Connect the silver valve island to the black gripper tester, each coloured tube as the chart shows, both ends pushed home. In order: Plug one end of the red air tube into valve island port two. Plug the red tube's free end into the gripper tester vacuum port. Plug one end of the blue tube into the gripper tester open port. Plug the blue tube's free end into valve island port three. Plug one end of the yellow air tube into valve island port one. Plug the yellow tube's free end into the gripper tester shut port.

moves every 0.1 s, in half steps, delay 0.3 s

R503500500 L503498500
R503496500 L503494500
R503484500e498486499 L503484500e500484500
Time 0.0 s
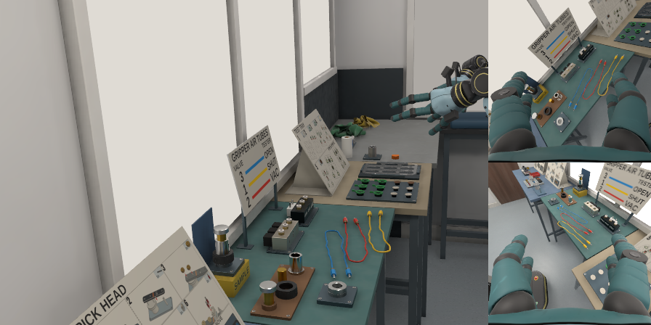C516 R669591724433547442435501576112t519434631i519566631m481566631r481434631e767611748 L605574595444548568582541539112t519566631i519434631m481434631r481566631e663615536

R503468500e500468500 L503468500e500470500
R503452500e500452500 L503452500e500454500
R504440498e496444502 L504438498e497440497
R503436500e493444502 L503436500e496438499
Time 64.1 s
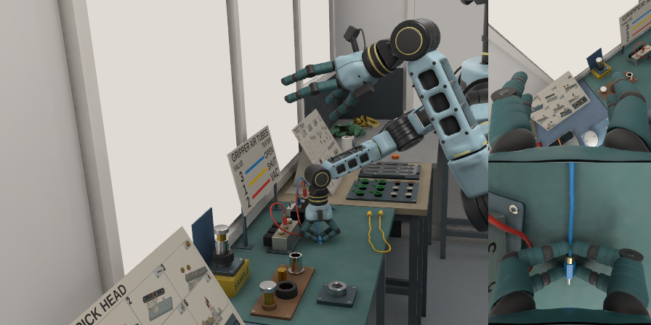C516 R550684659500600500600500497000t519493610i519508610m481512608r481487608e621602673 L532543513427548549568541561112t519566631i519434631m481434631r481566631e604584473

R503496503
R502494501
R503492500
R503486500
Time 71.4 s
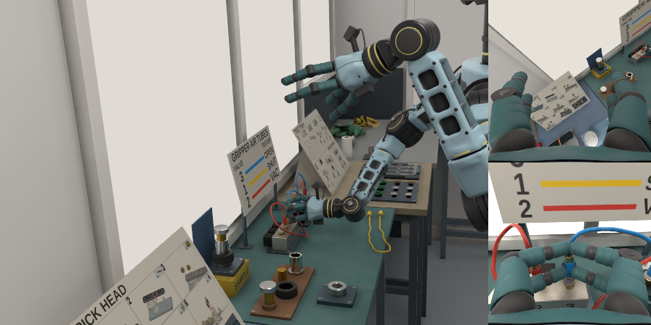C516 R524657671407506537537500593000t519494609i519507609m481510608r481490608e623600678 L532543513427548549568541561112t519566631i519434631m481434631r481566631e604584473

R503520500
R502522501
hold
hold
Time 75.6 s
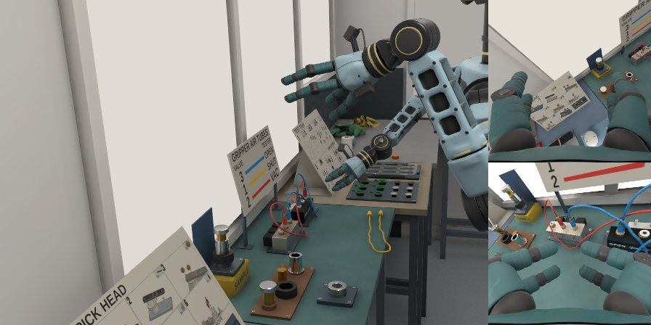C516 R563644677420552472488532594025t519479609i519521609m481520609r481480609e665569712 L532542513427548549568541561112t519566631i519434631m481434631r481566631e604584473

R550500521516462477500
R549502523518460479500
R549504523521460478500
R549508523522462480500
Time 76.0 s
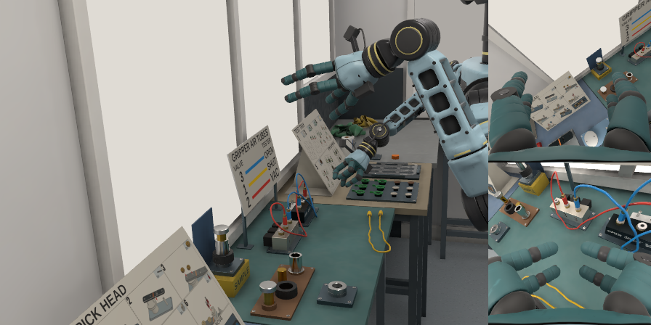C516 R570644680433564462474527593025t519479609i519521609m481520609r481480609e670567712 L532542513427548549568541561112t519566631i519434631m481434631r481566631e604584473

R549510523524462481500
R548512524524462481500
R548514524524462481500
R549516523525462482500
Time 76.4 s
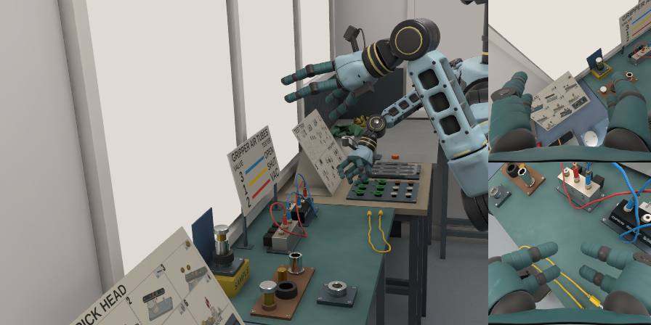C516 R580645684452577458454519587025t519479609i519521609m481520609r481480609e673565712 L532542513427548549568541561112t519566631i519434631m481434631r481566631e604584473

R549518523526462485500
R549520523527462486500
R548522524527462486500
R546526523527464486500
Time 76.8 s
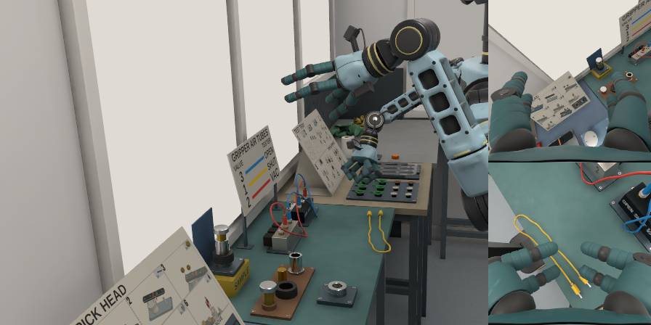C516 R588648688470587461437512577025t519479609i519521609m481520609r481480609e673565712 L532542513427548549568541561112t519566631i519434631m481434631r481566631e604584473

R546530523527464486500
R544534522529464488500
R543538520529462490500
R541542519529462490500
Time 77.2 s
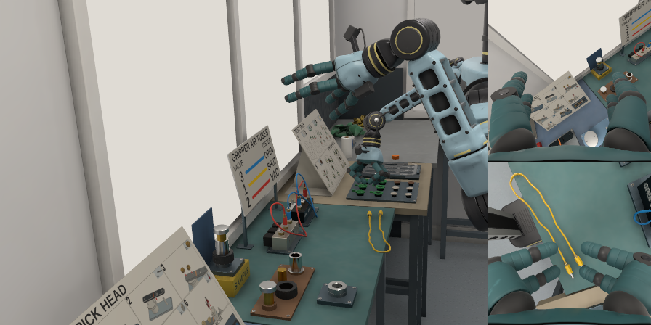C516 R595652692482593469424507565025t519479609i519521609m481520609r481480609e673565712 L532542513427548549568541561112t519566631i519434631m481434631r481566631e604584473

R539546519528464492500
R534548516526466493500
R527550512524470494500
R519546508519476495500
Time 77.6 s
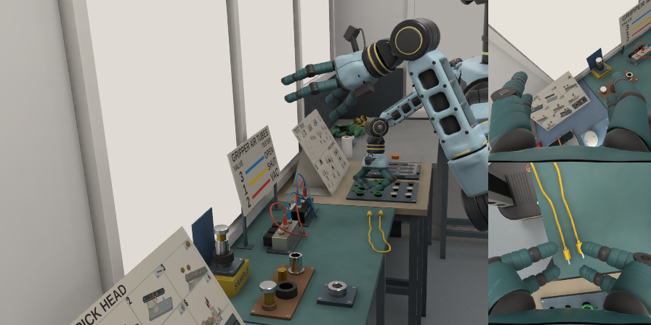C516 R603659696493598482412502547025t519479609i519521609m481520609r481480609e672566712 L532542513427548549568541561112t519566631i519434631m481434631r481566631e604584473

R513540506517480496500
R509532502513486497500
R504522501508490499500
R504514498
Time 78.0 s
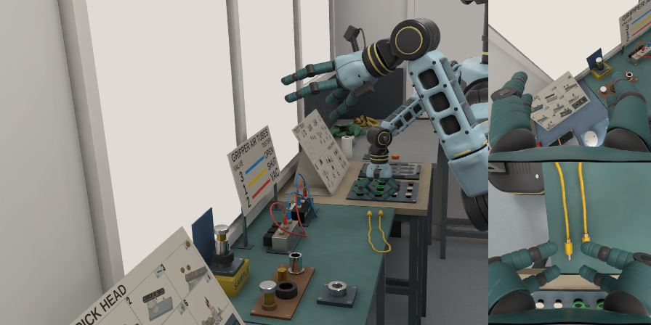C516 R607668699499600496404500529025t519479609i519521609m481520609r481480609e669568712 L532542513427548549568541561112t519566631i519434631m481434631r481566631e604584473

hold
hold
hold
R502512501
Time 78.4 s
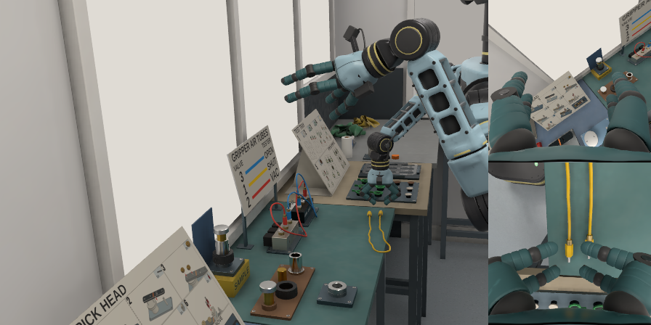C516 R608671699500600500403500525025t519479609i519521609m481520609r481480609e667569712 L532542513427548549568541561112t519566631i519434631m481434631r481566631e604584473

R503526503500502500500
R503542503500504500500
R502546501
R502544501500504500500
R503538500
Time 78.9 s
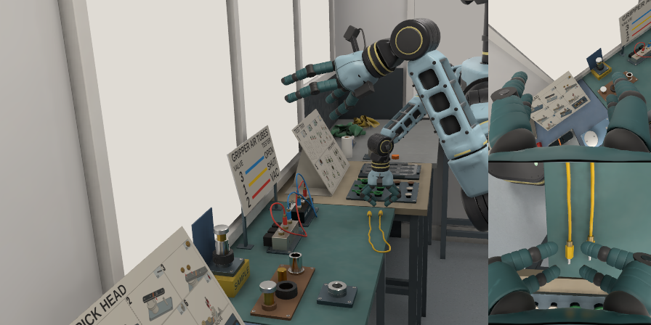C516 R608674699500600500403500526025t519479609i519521609m481520609r481480609e665571712 L532542513427548549568541561112t519566631i519434631m481434631r481566631e604584473

R503530500502502501500
R503520500
R503510500
R501504498
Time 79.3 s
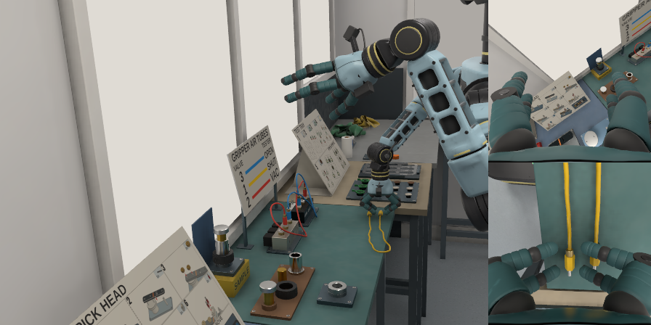C516 R608681699500600499404500528025t519479609i519521609m481520609r481480609e662573711 L532542513427548549568541561112t519566631i519434631m481434631r481566631e604584473

hold
hold
Rm500500501
hold
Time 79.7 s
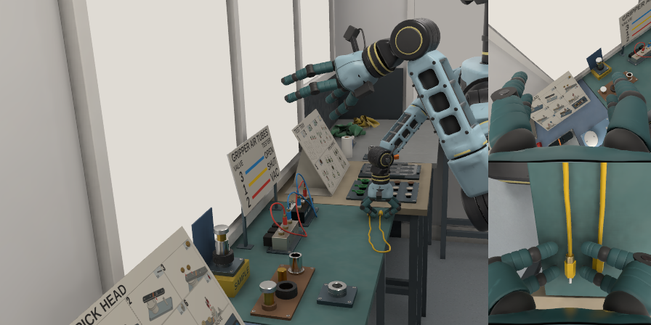C516 R608684699500600500404500528025t519479609i519521609m481520609r481480609e661575711 L532542513427548549568541561112t519566631i519434631m481434631r481566631e604584473

Rt500505500i500495500m500495500r500505500
Rm500495500
Rt500505500i500495500m500495500r500505500
Rt500505500i500495500m500495500r500505500
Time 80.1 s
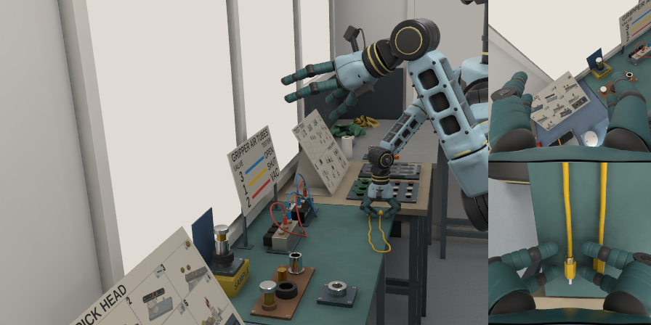C516 R608684699500600500404500528024t519480609i519520609m481520609r481480609e661575711 L532542513427548549568541561112t519566631i519434631m481434631r481566631e604584473

Rt500505500i500495500m500495500r500505500
Rt500505500i500495500m500495500r500505500
Rt500505500i500495500m500499500r500501500
Rt500505500i500495500m500501500r500499500
